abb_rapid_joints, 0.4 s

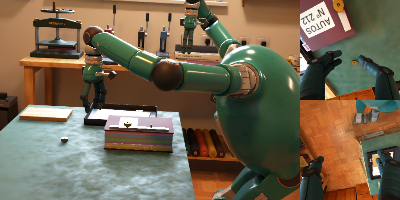R joints 136 89 -54 125 136 -112 -10, 308 -226 280, 0 0 -100, 0 100 0, 126, tips 0 -75 146, 12 74 147, -12 74 147. L joints 103 83 -54 85 96 -105 -75, 549 384 140, 1 0 -100, 23 97 0, 40, tips 0 29 145, 12 -28 147, -12 -28 147. Torso joints 367. Base. Camera 79 1731 538, 19 -95 -25, -98 -21 5
T_ROB_R: MoveAbsJ [136.1,88.7,-54.0,125.0,136.4,-111.8,-9.9], vmax, fine, tool0;
T_ROB_R: g_MoveTo 126.1;
T_ROB_R: Set_thumb [0.0,-74.9,145.6];
T_ROB_R: Set_index [11.5,73.6,146.7];
T_ROB_R: Set_middle [-11.5,73.6,146.7];
T_ROB_L: MoveAbsJ [102.8,83.2,-54.1,84.7,96.1,-105.1,-75.3], vmax, fine, tool0;
T_ROB_L: g_MoveTo 40.0;
T_ROB_L: Set_thumb [0.0,29.0,145.4];
T_ROB_L: Set_index [11.5,-27.9,146.9];
T_ROB_L: Set_middle [-11.5,-28.1,146.8];
Set_torso [366.9];
Set_base [0.0,0.0,0.0];

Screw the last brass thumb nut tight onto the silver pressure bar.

T_ROB_R: MoveAbsJ [136.2,88.8,-54.0,125.0,136.5,-111.8,-9.8], vmax, fine, tool0;
T_ROB_L: MoveAbsJ [107.2,72.7,-58.0,66.4,89.7,-104.4,-35.4], vmax, fine, tool0;
T_ROB_L: Set_thumb [0.0,28.4,145.6];
T_ROB_L: Set_index [11.5,-27.8,147.0];
T_ROB_L: Set_middle [-11.5,-28.0,146.7];
Set_base [0.0,0.1,0.0];
